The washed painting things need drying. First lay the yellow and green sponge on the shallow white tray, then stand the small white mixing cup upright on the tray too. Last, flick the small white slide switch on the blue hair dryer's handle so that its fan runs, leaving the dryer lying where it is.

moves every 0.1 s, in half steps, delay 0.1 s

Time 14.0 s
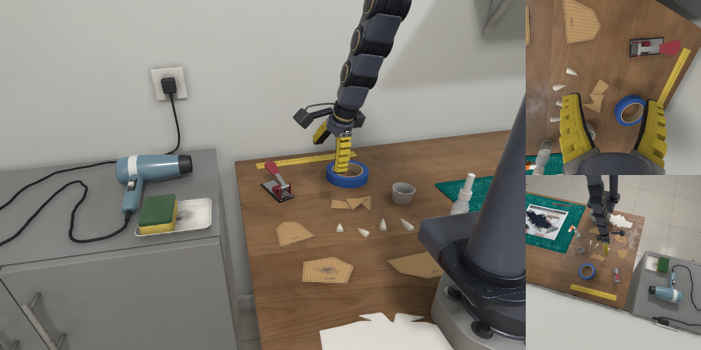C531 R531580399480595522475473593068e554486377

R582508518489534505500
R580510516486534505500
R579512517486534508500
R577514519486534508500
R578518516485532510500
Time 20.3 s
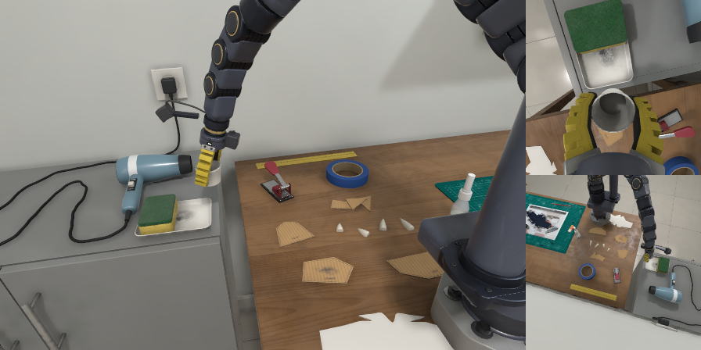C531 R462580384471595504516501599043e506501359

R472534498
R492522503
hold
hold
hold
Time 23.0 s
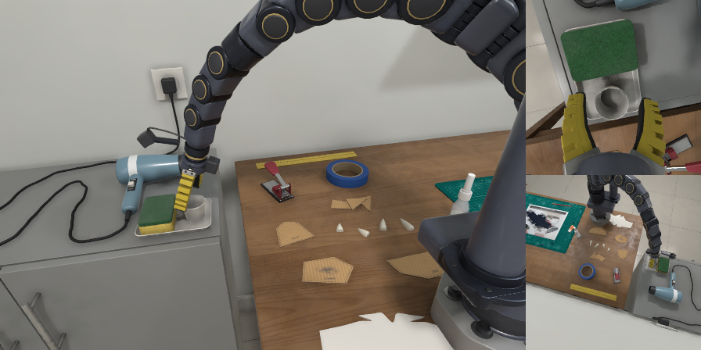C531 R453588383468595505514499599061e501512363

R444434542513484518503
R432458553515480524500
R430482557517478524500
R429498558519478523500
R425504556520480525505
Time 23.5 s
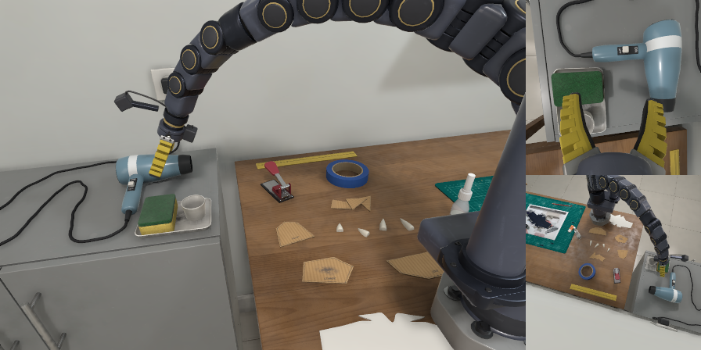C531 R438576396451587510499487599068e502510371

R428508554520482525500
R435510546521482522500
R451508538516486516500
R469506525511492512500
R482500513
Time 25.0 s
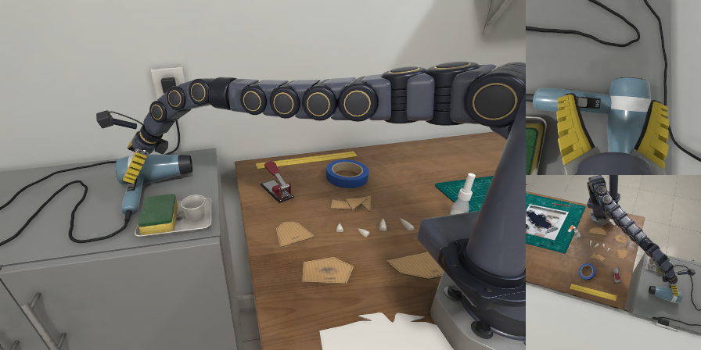C531 R416586410433573514486468594074e494544383

R500520500500500500495e496506498
R500510503501498502500e497496500
R503506508503500500491
R505504511504500499500
R503504508
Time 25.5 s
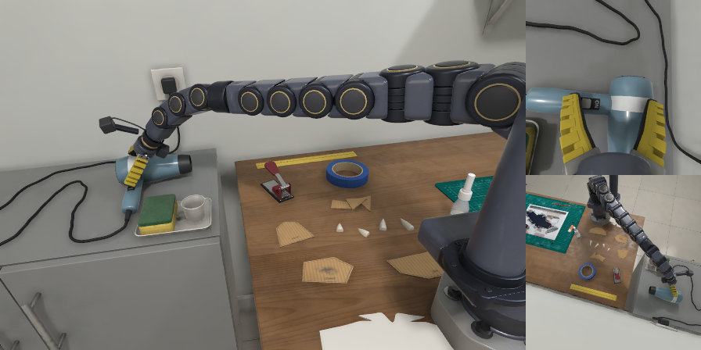C531 R415588411432572516486466593067e493544383

R505504507
hold
R502506503500502500500
hold
R503504500499500498500
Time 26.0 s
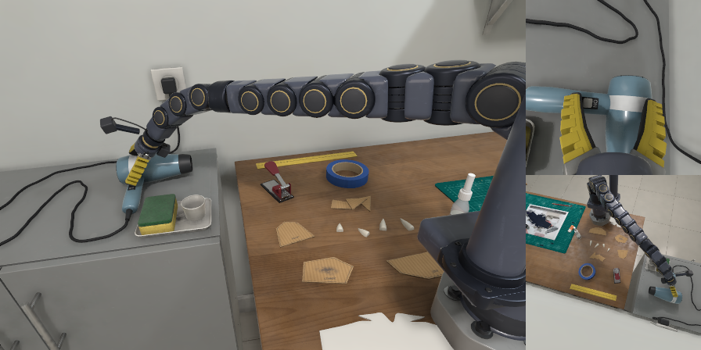C531 R415588412432571517486465592066e493544383

R503504500499500498497
hold
hold
hold
hold
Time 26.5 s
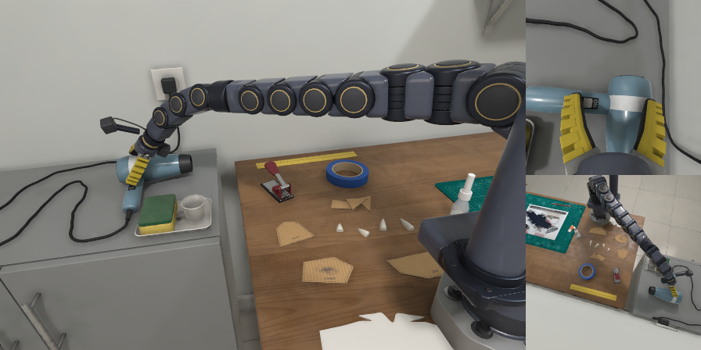C531 R416588412432571517486464592066e493544383

hold
hold
hold
hold
hold
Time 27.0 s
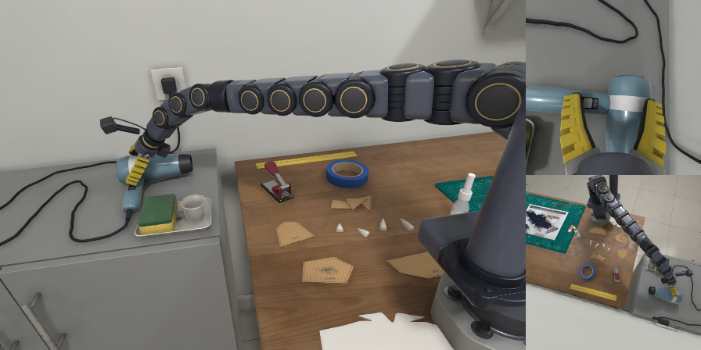C531 R416588412432571517486464592066e493544383

hold
hold
hold
hold
hold
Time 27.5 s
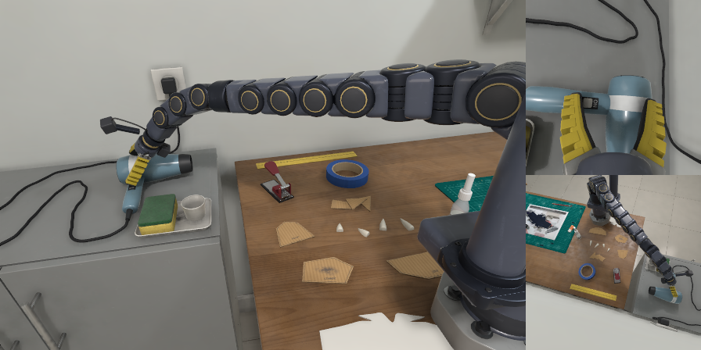C531 R416588412432571517486464592066e493544383

hold
hold
hold
hold
hold
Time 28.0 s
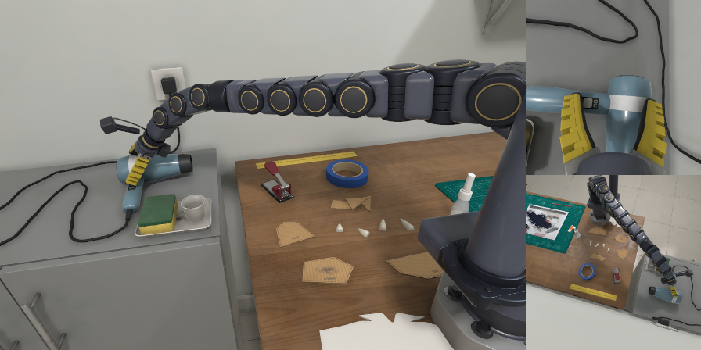C531 R416588412432571517486464592066e493544383

hold
hold
hold
R506488498497500500504
R513470498497500500512
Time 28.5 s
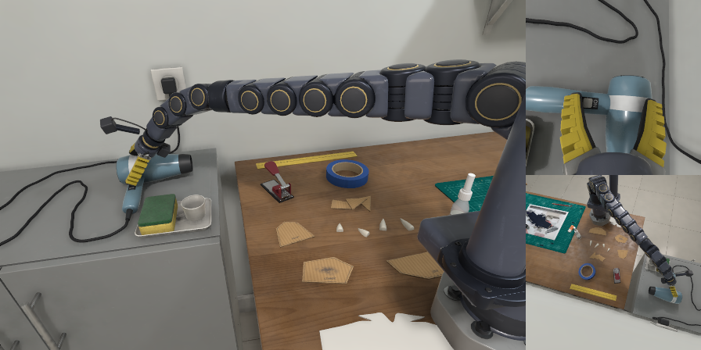C531 R416588412432571517486465592066e493544383

R525444494500500500500
R541430493500502500507e534402500
R547424491502502499500
R547428493502500499503
R537446493
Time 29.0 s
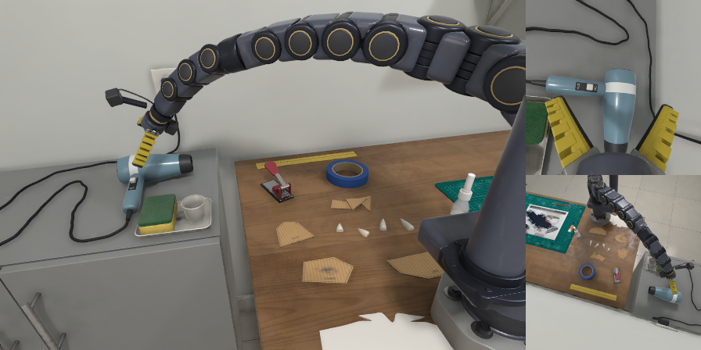C531 R425572410432571518486464592087e500523383

R525466497499500498500
R510482497
R503492498
R500500500500500500500
R500500500
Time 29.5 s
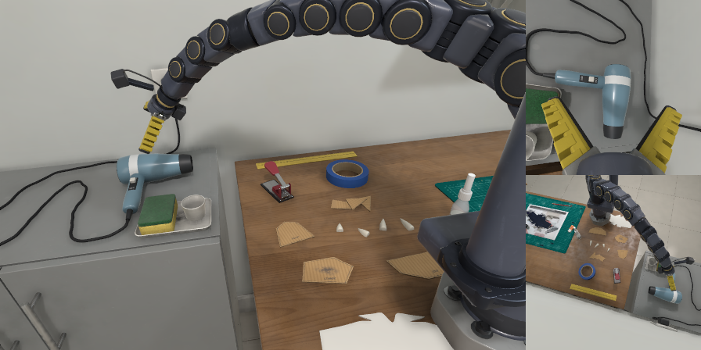C531 R429566409433572517486464592088e505514381

hold
hold
hold
hold
hold
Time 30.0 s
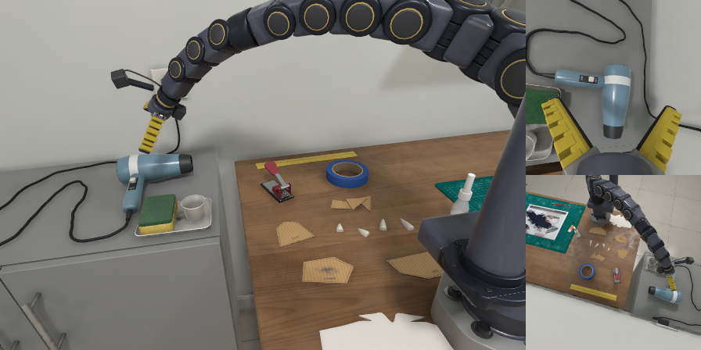C531 R429566409433572517486464592088e505514380

hold
hold
hold
hold
hold
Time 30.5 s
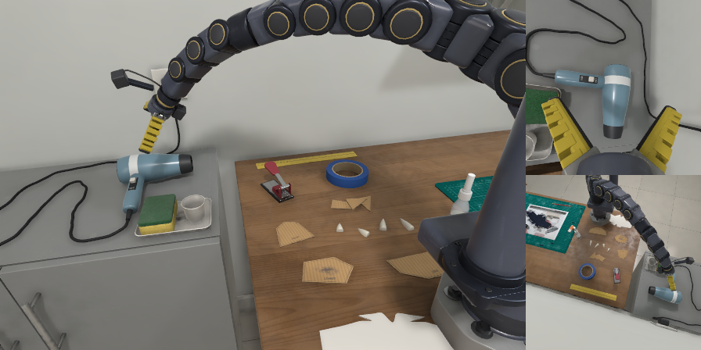C531 R429566409433572517486464592088e505514380

hold
hold
hold
hold
hold
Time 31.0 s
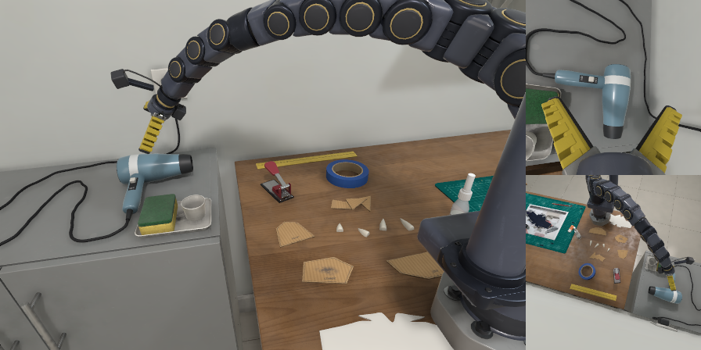C531 R429566409433572517486464592088e505514380

hold
hold
hold
hold
hold
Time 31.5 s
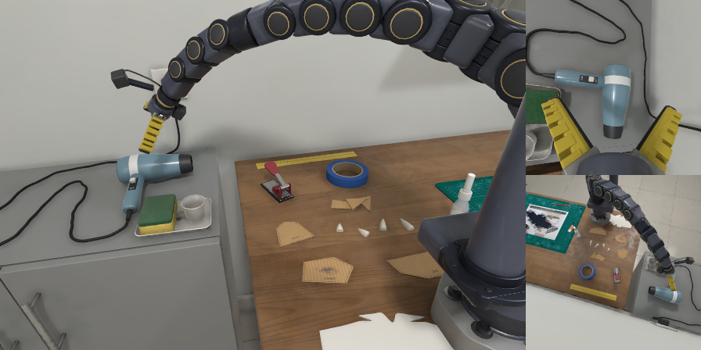C531 R429566409433572517486464592088e505514380

done
